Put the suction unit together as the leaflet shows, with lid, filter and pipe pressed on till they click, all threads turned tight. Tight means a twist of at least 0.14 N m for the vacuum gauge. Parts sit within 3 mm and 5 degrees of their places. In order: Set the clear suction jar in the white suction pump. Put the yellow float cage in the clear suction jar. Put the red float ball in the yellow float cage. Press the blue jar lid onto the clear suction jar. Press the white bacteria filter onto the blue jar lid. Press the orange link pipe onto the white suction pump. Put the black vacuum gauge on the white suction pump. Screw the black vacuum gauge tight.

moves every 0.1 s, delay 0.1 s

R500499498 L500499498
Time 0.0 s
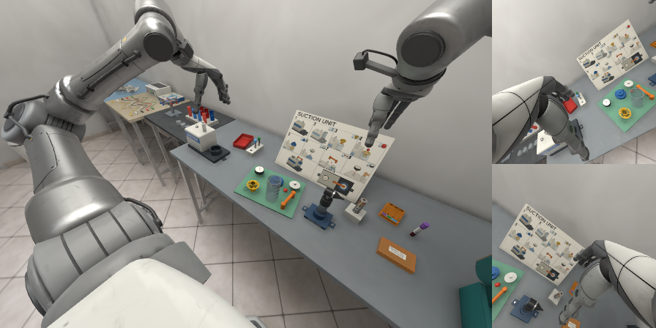C541 R578548342500600500565500576104t509490633i525612635m507613635r489613631e616513255 L470546381500600500435500424104t509510633i525388635m506387635r489387631e383541332

hold
Lr499511501
Lr499545493
Li501500500r500564468
Lr501555443
Lr502527449
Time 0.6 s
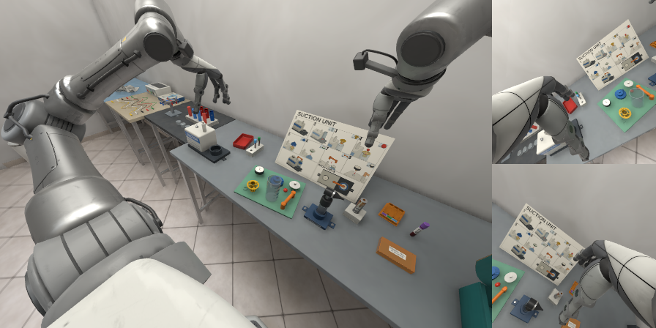C541 R578548342500600500565500576104t509490633i525612635m507613635r489613631e616513255 L470546381500600500435500424104t509510633i525388635m506387635r487443614e383541332

hold
hold
Lr500499497
R500497498 L500497498
